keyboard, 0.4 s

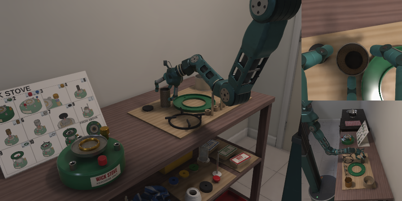R 50 464 1218, -34 82 46, 94 33 11, 74, tips 0 -46 153, 39 23 152, -39 23 152. Base. Camera 557, -2 39 92, 100 6 0

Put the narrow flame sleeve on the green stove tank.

> f2 x8 thumb 0 6 0 index -4 -2 0 middle 5 -2 0
